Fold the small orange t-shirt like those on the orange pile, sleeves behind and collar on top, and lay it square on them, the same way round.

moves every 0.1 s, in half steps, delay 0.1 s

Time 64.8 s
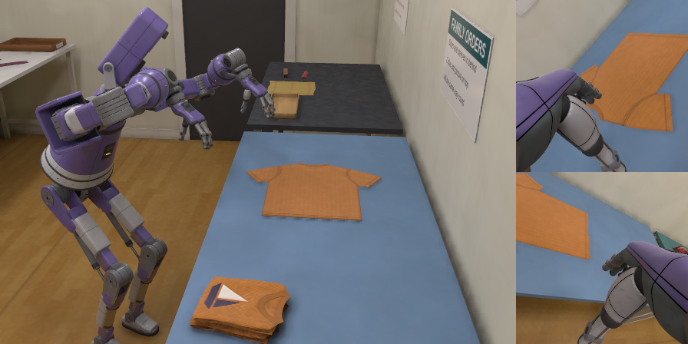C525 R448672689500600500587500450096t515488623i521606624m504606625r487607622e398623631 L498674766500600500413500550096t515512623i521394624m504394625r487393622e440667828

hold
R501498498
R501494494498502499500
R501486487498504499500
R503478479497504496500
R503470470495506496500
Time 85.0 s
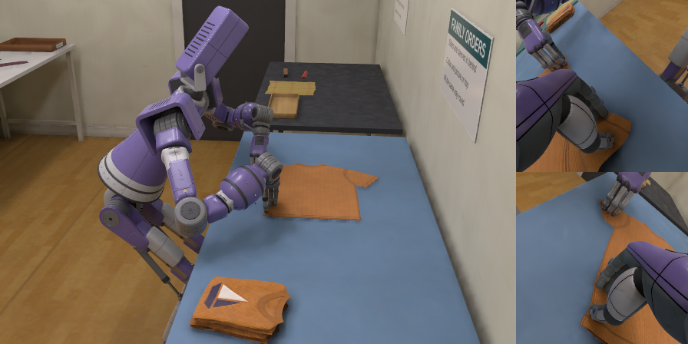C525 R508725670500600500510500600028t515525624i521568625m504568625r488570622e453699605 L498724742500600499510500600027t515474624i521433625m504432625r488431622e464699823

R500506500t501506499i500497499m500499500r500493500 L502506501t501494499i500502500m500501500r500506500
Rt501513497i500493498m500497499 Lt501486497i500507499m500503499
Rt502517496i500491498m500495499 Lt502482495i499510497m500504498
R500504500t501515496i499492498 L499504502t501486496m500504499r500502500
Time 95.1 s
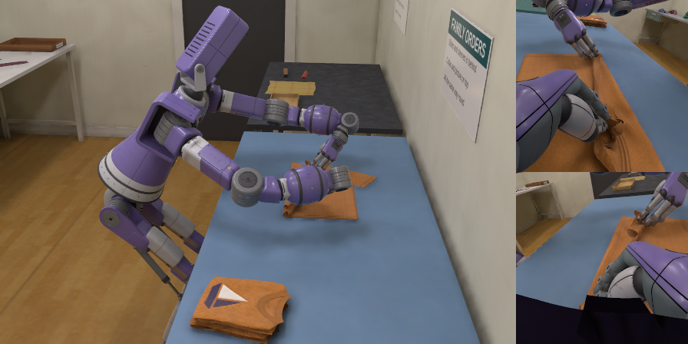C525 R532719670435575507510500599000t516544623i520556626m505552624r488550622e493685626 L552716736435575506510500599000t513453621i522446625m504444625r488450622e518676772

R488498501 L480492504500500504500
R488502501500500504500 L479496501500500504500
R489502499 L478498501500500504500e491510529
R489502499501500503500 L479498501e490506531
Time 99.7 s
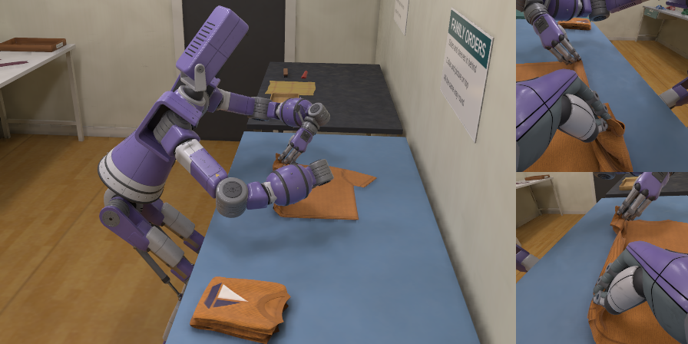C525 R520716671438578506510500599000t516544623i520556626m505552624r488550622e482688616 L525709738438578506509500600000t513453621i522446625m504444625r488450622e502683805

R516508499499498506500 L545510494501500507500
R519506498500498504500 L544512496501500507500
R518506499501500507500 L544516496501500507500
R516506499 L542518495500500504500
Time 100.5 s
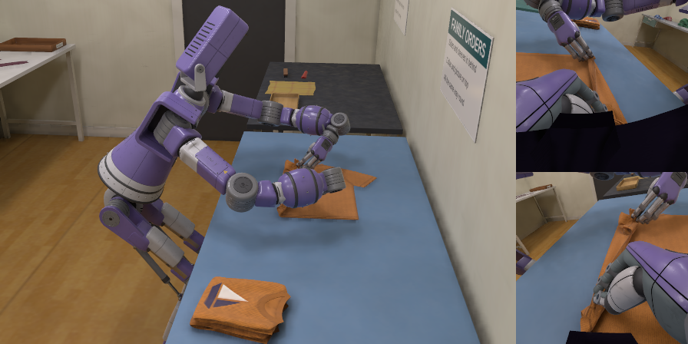C525 R526719670431572507510500600000t516544623i520556626m505552624r488550622e489688623 L541715737431572507510500599000t513453621i522446625m504444625r488450622e513681785

R509504500501500503500e513486506 L519516498501500503500
R506502501501500503500e509488504 L512512499
R504502500e505492503 L509508500
Re503494499
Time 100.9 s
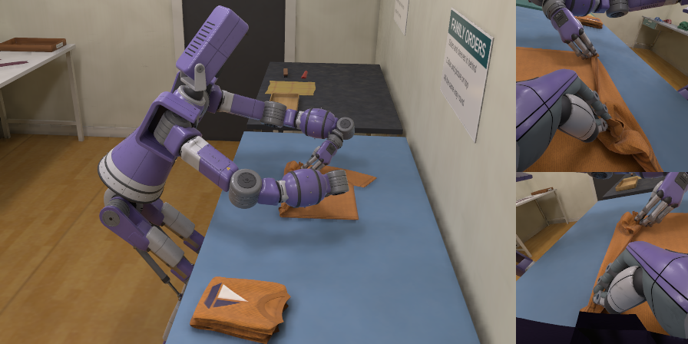C525 R528719670429570507510500600000t516544623i520556626m505552624r488550622e492686625 L545718736429570507510500600000t513453621i522446625m504444625r488450622e516679777

hold
hold
hold
R503502499 L504500500
L510500498499500497500
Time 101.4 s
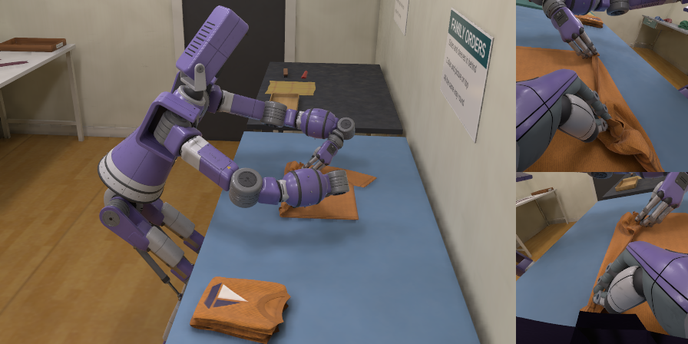C525 R528719670429570507510500600000t516544623i520556626m505552624r488550622e492685625 L546719736429570507510500600000t513453621i522446625m504444625r488450622e516679776

R505500498 L514498498500500496500
R507500499 L516498499500500496500
R507500499499500502500 L516498499500500496500
R505500498t505536478 L512500499t508469481
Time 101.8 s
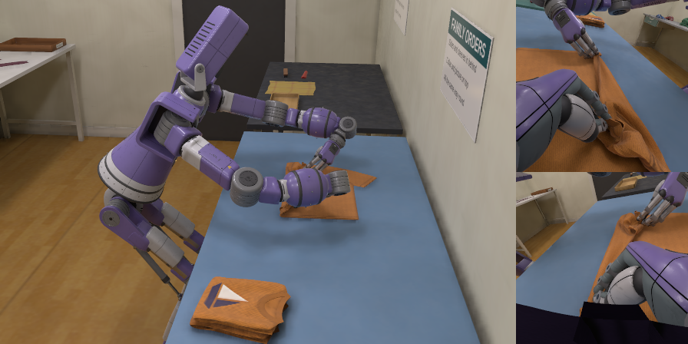C525 R529720670429570507510500600000t516544623i520556626m505552624r488550622e493685626 L549718736431572507510500600000t513453621i522446625m504444625r488450622e517677772

Rt503527486i499480491m500495497r499502500 Lt506477488i498517492m501508496r500498500
Rt500509497i500492497m499501500r499505500 Lt504495498i499506497m501503499r500495500
Rt499495501i500500499m499505501r500507500 Lt502509502i499498500m500499500r500493500
Rt498492502i498501500m499505502r500506500 Lt503511503i499497500m500499500
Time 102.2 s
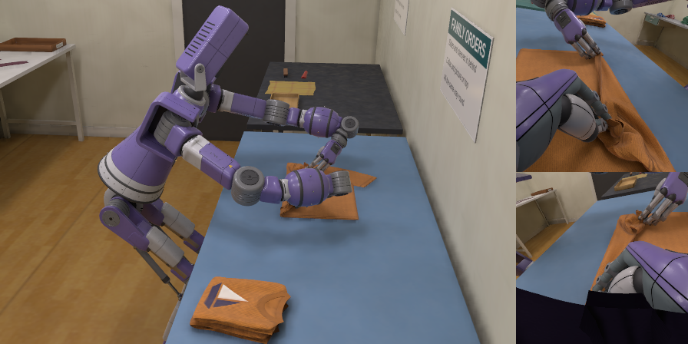C525 R530720670428569507510500600000t517543623i522556626m505552624r487552622e494684627 L550718736431572507510500600000t513453621i522445625m504444625r488448622e518675769

Rt498492502m500505502 Lt503512503m500499500
Rt499494501i500503500m500503501r500503500 Lt501508502i500496501m500497501r500496500
Rt500496500i500503500m500503500r500503500 Lm500497500
Rr500503500 Lt500501500i500498500
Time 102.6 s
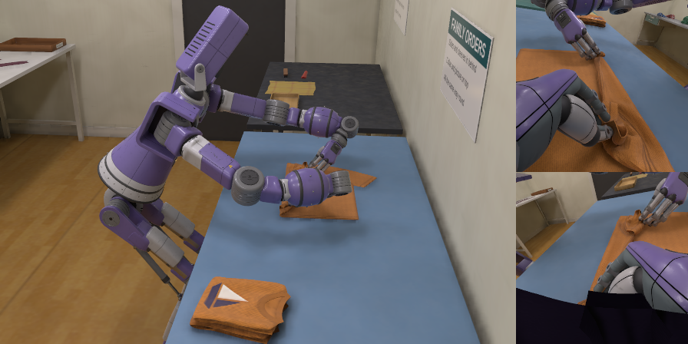C525 R530720670428569507510500600008t515535625i521557626m504558626r487558622e494684627 L550718736431572507510500600009t515466625i521442625m504442625r488442622e518675769

hold
Rt500499500i500502500m500502500r500502500 Lt500501499i500498499m500498500r500498500
Rt500497500i500503500m500503500r500503500 Lt500503500i500496500m500497500r500497500
Ri500503500m500503500 Lm500497500
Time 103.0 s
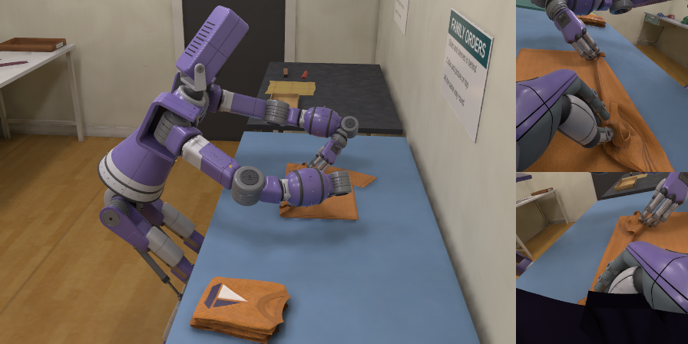C525 R530720670428569507510500600013t515533625i521561626m504561626r487562622e494684627 L550719736431572507510500600013t515467624i521439625m504439625r488439622e518675769

hold
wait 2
Rt500499500i500502500m500502500r500502500 Lt500503500i500498500m500498500r500497500
Rt500497500i500503500m500503500r500503500 Li500497500m500497500r500496500
hold
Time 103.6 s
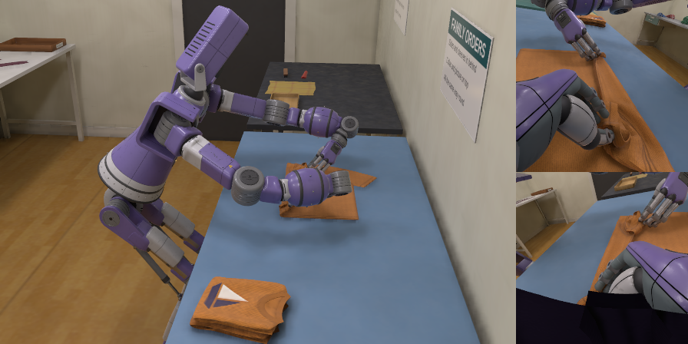C525 R530720670428569507510500600018t515530625i521563626m504563626r487564622e494684627 L550718736431572507510500600018t515470625i521436625m504437625r488437622e518675769

hold
hold
hold
R502500501
R504498500501500498500 L503498499499500497500
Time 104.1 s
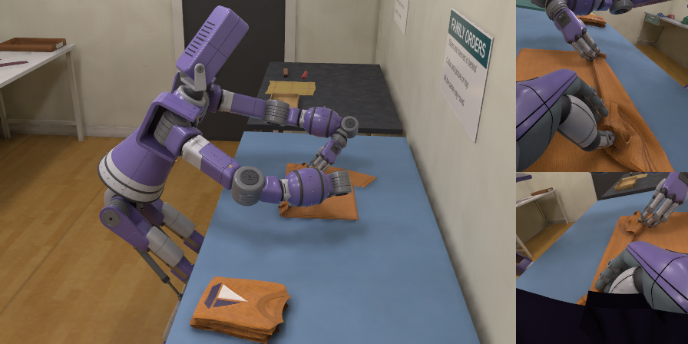C525 R530720670428569507510500600024t515527625i521566626m504566626r487567622e494684627 L550718736431572507510500600024t515472625i521434625m504434625r488433622e518675769

R509494500500500496500t500499500i500501500m500501500r500501500 L507494499499500493500t500501500i500499500m500499500
R516490499499500493500 L512488499498500490500
R523486498500500491500i500501500m500502500r500502500 L516484499499500488500t500502500i500499500m500498500r500499500
R528482497500500487500t501499500i500501500 L519480498499500484500i500499500
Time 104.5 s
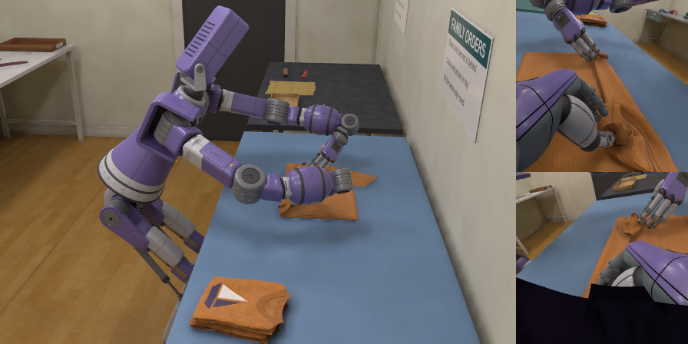C525 R532718670430571507510500600025t514527625i521567626m504567626r487567622e495683627 L552717736434575506510500600025t515473625i521433625m504433625r488433622e518674771

R530476496499500484500t501499500i500501500 L521476499499500479500r500498500
R526470497497500479500 L518472499498500477500t500501500
R523468498497500474500t500499500i500501500m500501500r500501500 L516468499498500477500i500499500
R519464498497500472500 L516466499498500477500e493484539
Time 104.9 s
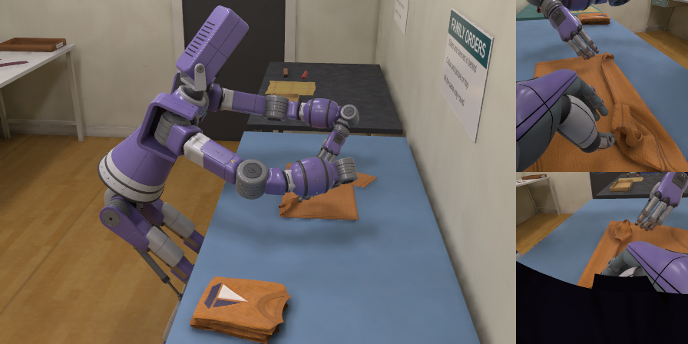C525 R539713669441581506510500600028t515526625i521568626m504568626r487569622e497679628 L557712735448585505510500600028t515474625i521432625m504432625r488431622e518672776

R517462497498500471500 L515464500497500474500
R515460496496500470500 L513462501497500474500
R513458495496500470500t500499500 L511460501496500476500t500501500m500499500
R509460495497500472500 L508464502497500479500
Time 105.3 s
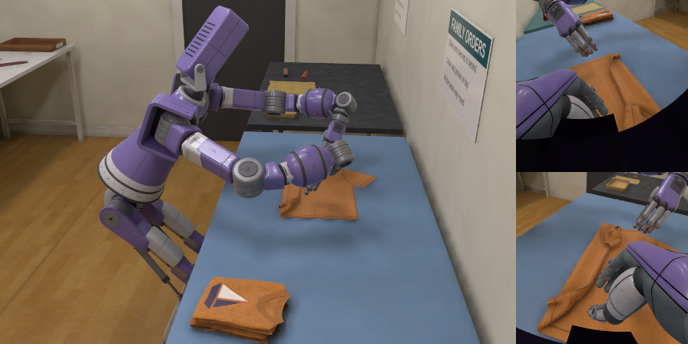C525 R543705668460592503510500600029t515525625i521569626m504569626r487570622e495676623 L560704735464593504510500599028t515475624i521431625m504432625r488431622e517669784

R506462496498500475500 L505466503499500479500
R504466497499500479500e486484478 L504470502499500482500
R501470498499500482500e488484479 L502474501498500486500
R499480497500500487500 L502480501498500490500
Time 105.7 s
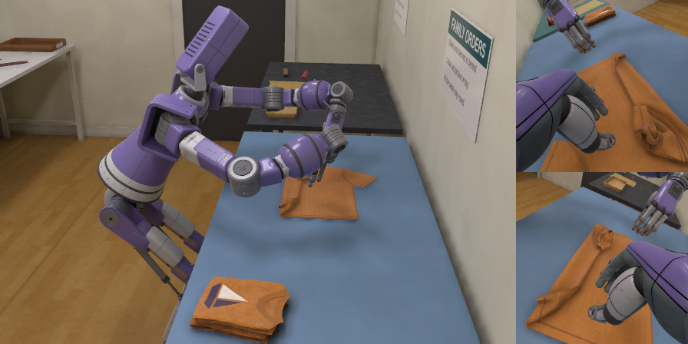C525 R545698667477597502510500600029t515525625i521569626m504569626r487570622e492672618 L562698735478598503510500599030t515475624i521431625m504431625r488431622e515667790

R499488497500500491500 L502488501499500493500
L502494501
R500498500
hold
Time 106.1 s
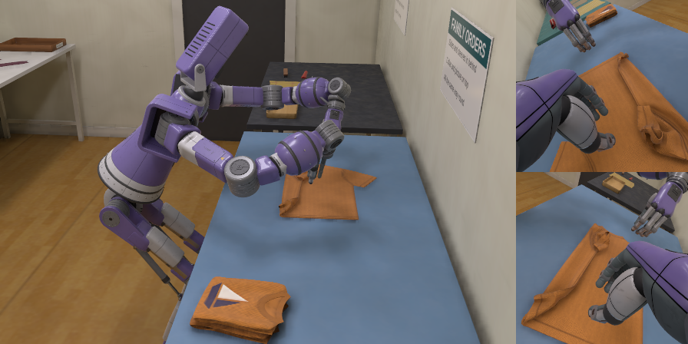C525 R545695667483598502510500600029t515525625i521569626m504569626r487570622e490671615 L562695736482598502510500599030t515475624i521431625m504431625r488431622e515667792

hold
R495500502t500501500i500499500m500499500r500499500 L493500501m500501500
R489502504r500498500 L488502503t500499500m501500500r500501500
R479504508t500506499i500496499m500498499 L479504503i500501500m500501500
R469506510498500499500t500503500i500497500m500497500r500498500 L470506504499500497500i501500500m500499500
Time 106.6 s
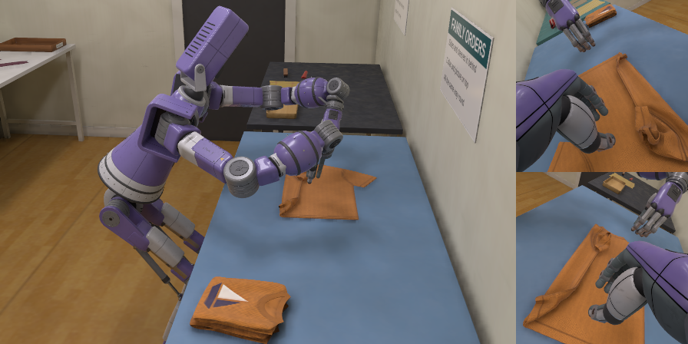C525 R544696668483598502510500600028t515525625i521568626m504568626r487568622e490671615 L561696736482598502510500599029t515475624i521431625m504431625r488431622e514667793

R462510511499500497500t500505499i500497499m500498499r500498500 L459510507t501495499i500503500m500501500r500501500
R456514515t501511497i500494498m500496499r500497500 L454512509t500498500i500502500m500502500r500502500
R452518517501500498500t500501500i500499500m500499500 L449516509500500500500t500496500m500501500e470512546
R450522517t500507498i500496499m500498499r500496500 L446520508499500497500t501491498i500505499m500503499r500502500
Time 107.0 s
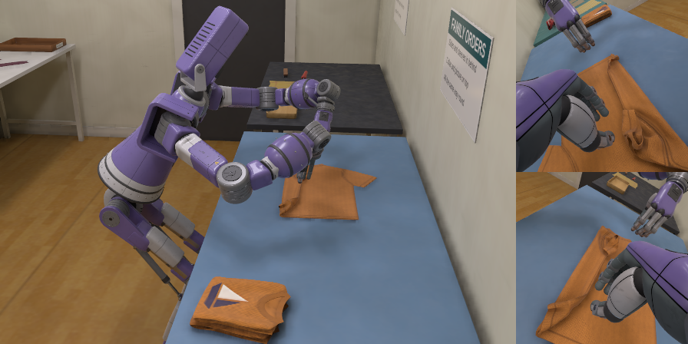C525 R535698670484599501510500600014t516534623i521562624m504564624r487565622e485674611 L552698737484599502510500600024t515472624i521433625m504432625r488433622e510671800

R446526517501500498500t499496502i500502502m500500501 L441524508499500497500t500499500i500501500m500501500
R445528519t500500501i500501500r500496500 L443526509t500496499i500504499m500502500
R445532519t501512496i500493498m500496499 L440530510500500500500t499504501i500499501
R450534518500500500500t500502500i500496500m500496500r500497500 L440532510t499500500i500501500m500500501r500501500
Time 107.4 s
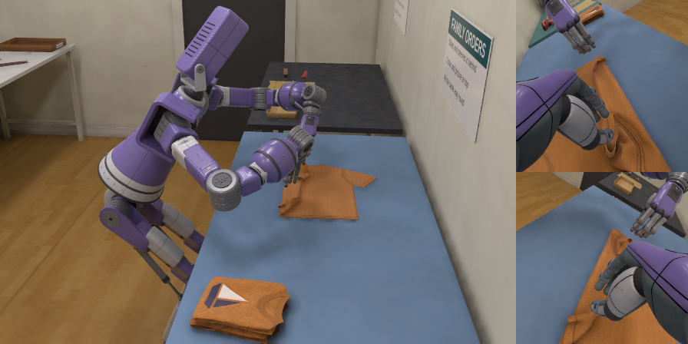C525 R524704674486599501510500600015t515534624i521562625m504564625r487561622e478677606 L540703739486599501510500600017t515467623i521437625m504434625r488434622e502674810

R450540518t500499501m500496500e468508483 L441536508t500503501i500499501m500501501
R457542517t499496503i500500502m500497501r500498500 L450540508m500501500
R469544510500500500500t500502499i500498499m500499499 L467542505i500499500
R481544507t502515495i500491497m500496498 L481542502t500501500
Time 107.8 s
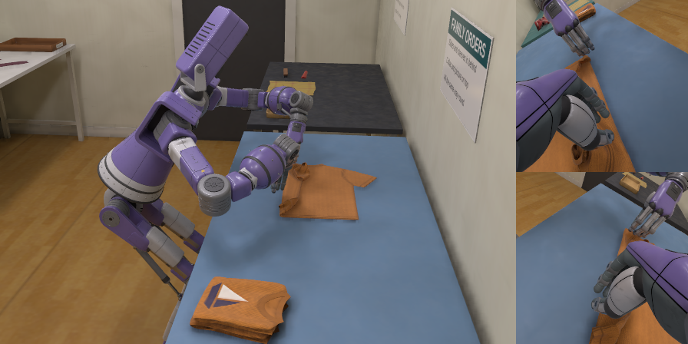C525 R514712678486599501510500600008t515536624i521558626m504559625r487558622e471680603 L528711741486599502510500600020t515470624i521436626m504435626r488435622e494677817

R490538502t500499500i500499500m500498500 L493538501
R495534502t499496502m500499501r500499500 L496536500
R497526501t499496501m500502501 L497528501
R499518502t501506499i500497499m500499500 L500518500e496498503
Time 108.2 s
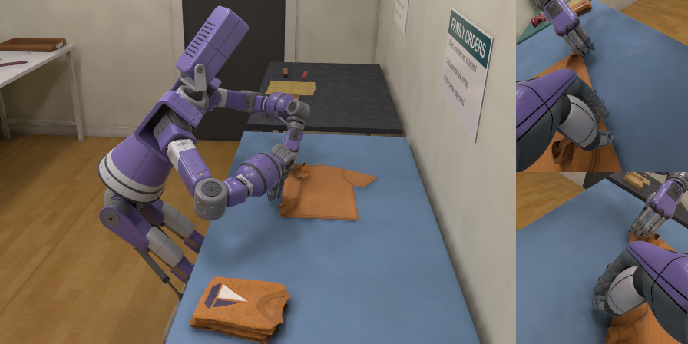C525 R512720678486599501510500600004t515538624i521556625m504557625r487558622e468683602 L526719741486599501510500600020t515471624i521435625m504436625r488435622e491680819

Rt500499500i500501500m500499500
Rt500497501i500501500
L500500500
hold
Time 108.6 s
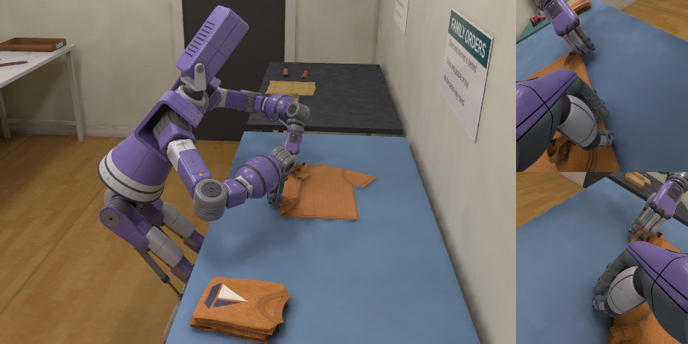C525 R512722679486599501510500600004t515538624i521557625m504557625r487557622e468683602 L526721741486599501510500600020t515471624i521435625m504436625r488435622e491679819

R501500498i500501500m500501500r500501500
Rt500499500 L502500501
R504500497 L504500500
R506500496 L509500500
R510500493 L512500497
R513500491 L517502497
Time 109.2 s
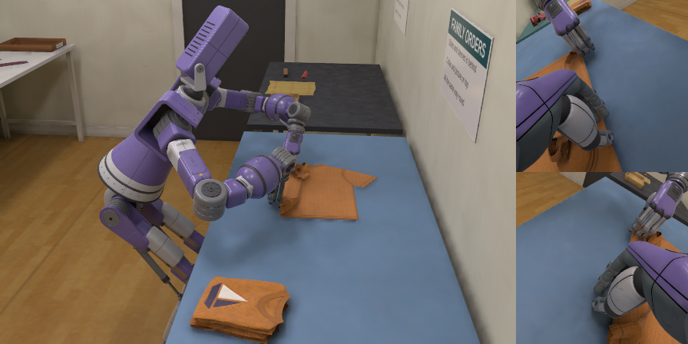C525 R513722678486599501510500600006t515536624i521558625m504557625r487558622e468683602 L527721741486599501510500600020t515471624i521435625m504436625r488435622e491680818

R516500490 L519502498
R518500486 L523502498
R518500484 L526502497
R521502483 L530502496499500497500
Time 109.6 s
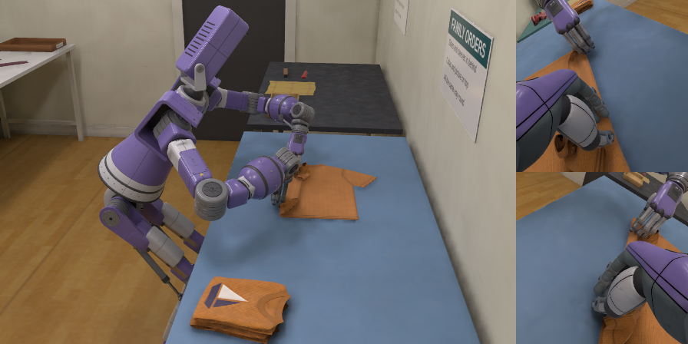C525 R516722676486599501510500600006t515536624i521558625m504557625r487558622e468683603 L531721740486599501510500600020t515471624i521435625m504436625r488435622e494680816

R524502482 L532502497
R526502481 L535504496
R527502480 L536504495501500498500
R528502478 L537504495
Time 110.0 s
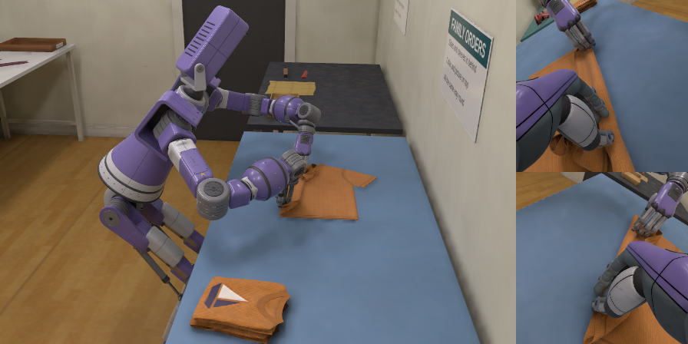C525 R521722672486599501510500600006t515536624i521558625m504557625r487558622e470683604 L538721740486599501510501599020t515471624i521435625m504436625r488435622e497681812

R529502476 L540504494500500496500
R532502475 L542504495
R532500473 L542502495500500496500
R534500474 L545502494500500496500
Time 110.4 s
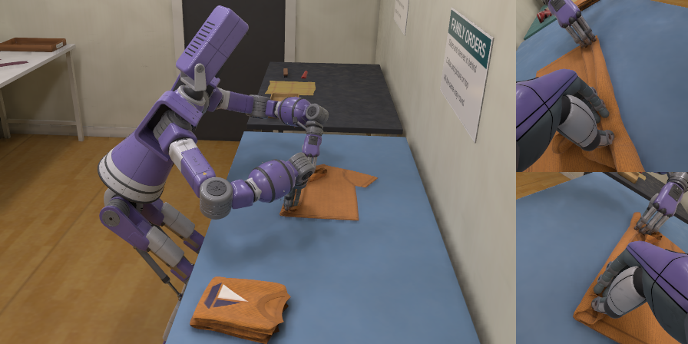C525 R527722667486599501510500600006t515536624i521558625m504557625r487558622e472683605 L547722739488599501510500600020t515471624i521435625m504436625r488435622e501681807

R535500472 L545500494500500496500
R536500475 L546500495500500496500
R535500477499500497500 L546502495500500496500
R533496480498500495500 L546500497501500494500
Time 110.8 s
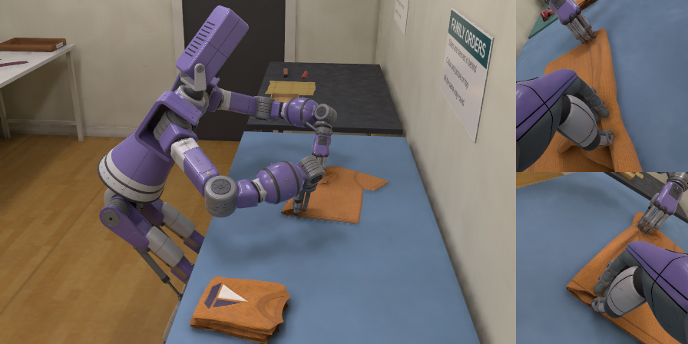C525 R533722662486599502510500600006t515536624i521558625m504557625r487558622e476683607 L555722738491600501510500599020t515471624i521435625m504436625r488435622e506681801

R534488485499500493500 L544498496501500494500
R532482488500500491500 L542496495499498493500
R528476491500500491500 L539492496499498493500e516484479
R527474495499500493500 L535482496500500491500e514480484
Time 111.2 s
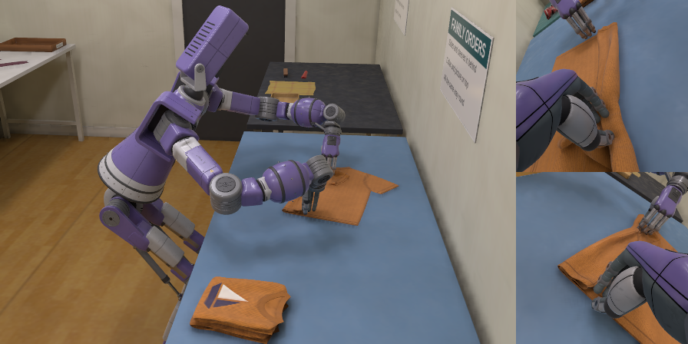C525 R542720658490600501510500600006t515536624i521558625m504557625r487558622e479681609 L566722737495600500510500600020t515471624i521435625m504436625r488435622e510679794

R526474497498500495500 L530472496500500491500
R521474499498500495500 L519470498499500493500
R520472500e514480504 L513468500499500493500
R520470500500500496500 L508468502
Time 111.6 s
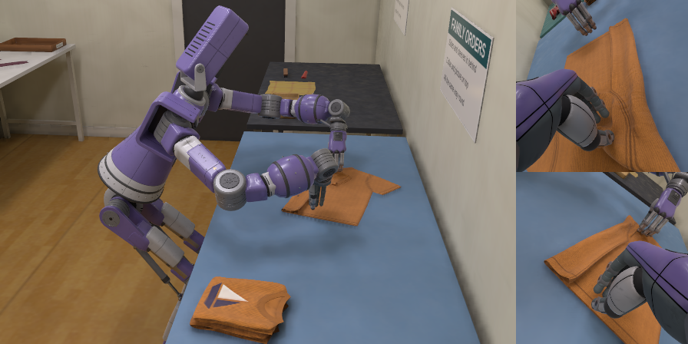C525 R547715657495600500510500600006t515536624i521558625m504557625r487558622e482679611 L572717736500600500510500600020t515471624i521435625m504436625r488435622e513676791

R519472502 L505468503500500496500
R517474501499500497500 L505470503500500496500
R514474502499500497500 L505468503500500496500
R510474502499500497500 L504470502500500496500
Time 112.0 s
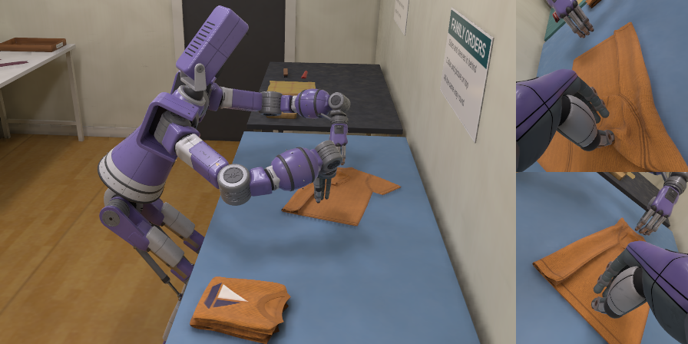C525 R551709657497600500510500600006t515536624i521558625m504557625r487558622e486675612 L574710736504600499510500600020t515471624i521435625m504436625r488435622e513673792

R509476504 L502472501500500496500
R509478504501500498500 L499474502500500496500
R507480503501500498500 L501476503
R505482504499500497500 L501480503499500497500
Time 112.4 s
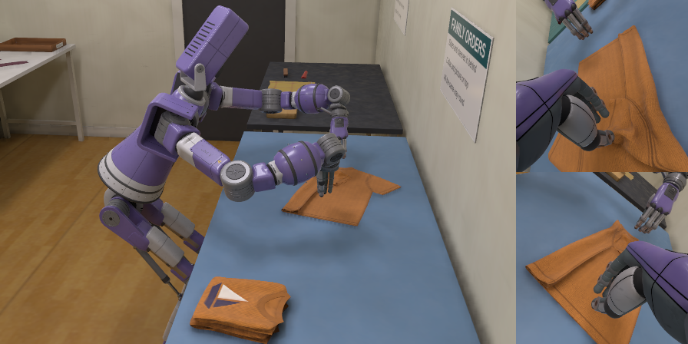C525 R553704658499600500510500600006t515536624i521558625m504557625r487558622e488673613 L574704737508600499510500600020t515471624i521435625m504436625r488435622e513670793

R505488504 L500484500
R503492504 L500490500
R502494501 L502492501
hold
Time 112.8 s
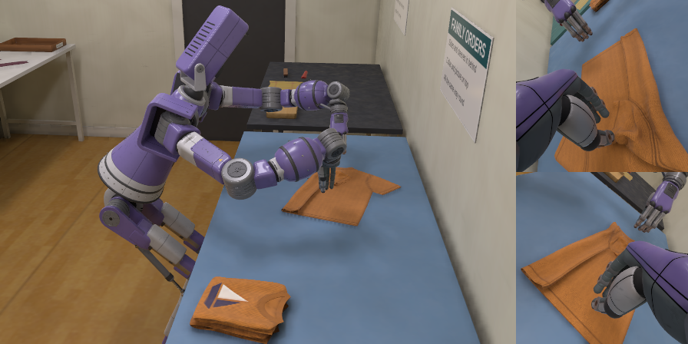C525 R554701658500600499510501600006t515536624i521558625m504557625r487558622e489672614 L575701737509600499510500600020t515471624i521435625m504436625r488435622e513669794

hold
hold
B500501499
B503506495
B506512489
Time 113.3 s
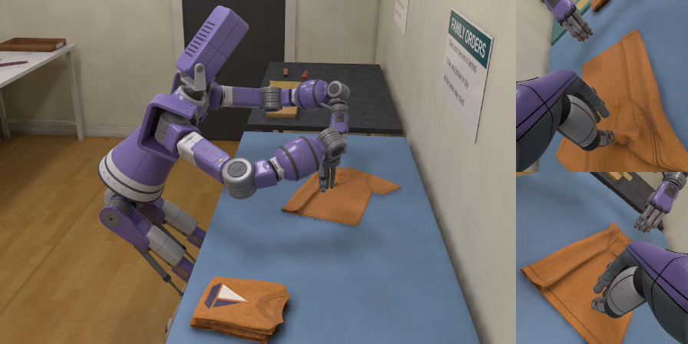C525 R554700658500600500510500600006t515536624i521558625m504557625r487558622e489672614 L575700737509600499510500600020t515471624i521435625m504436625r488435622e513669793

L501502503 B510518483
B513524479
B516529474
B518532471
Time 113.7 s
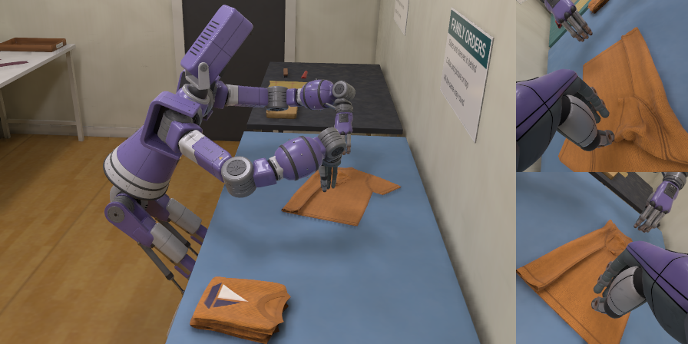C525 R556700659500600500514500599006t515536624i521558625m504557625r487558622e489672618 L580700736509600499514500599020t515471624i521435625m504436625r488435622e521669796

B519533469
B520535467
B520535468
B520535469
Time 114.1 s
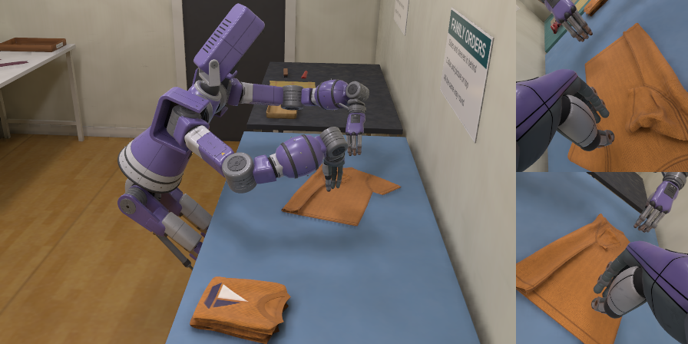C525 R560700660500600500523500597006t515536624i521558625m504557625r487558622e489672625 L591700735508600498523500597020t515471624i521435625m504436625r488435622e538669799

B518532471
B516528474
B513523478
B510518483
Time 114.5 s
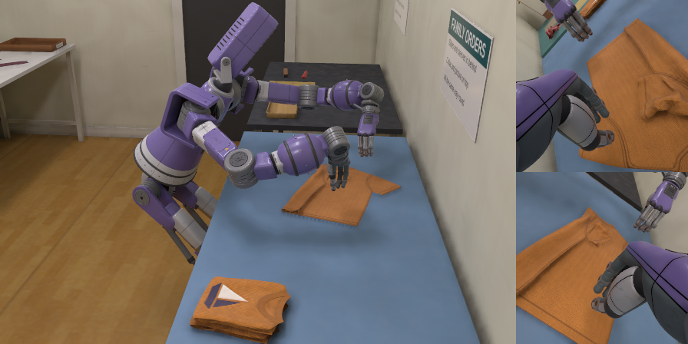C525 R564700661500600500531501595006t515536624i521558625m504557625r487558622e490672632 L601700733508600497531500595020t515471624i521435625m504436625r488435622e554669801

B506512489
B503506495
hold
hold
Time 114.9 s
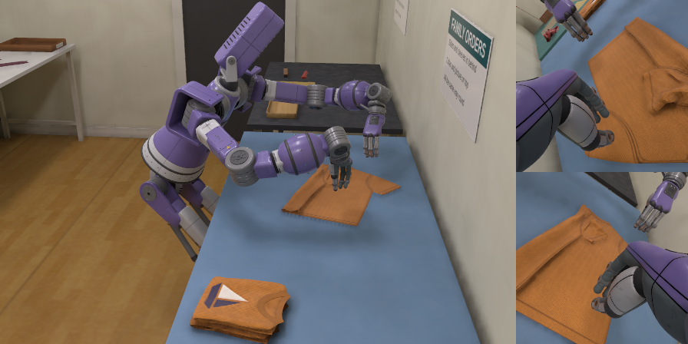C525 R565700661500600500535501594006t515536624i521558625m504557625r487558622e490672634 L605700731508600497535500594020t515471624i521435625m504436625r488435622e560669802

hold
hold
R500500500500502500500t500499500i500501500m500501500r500501500 L502500501500498500500
R501502498500504500500 L501502498500496500500
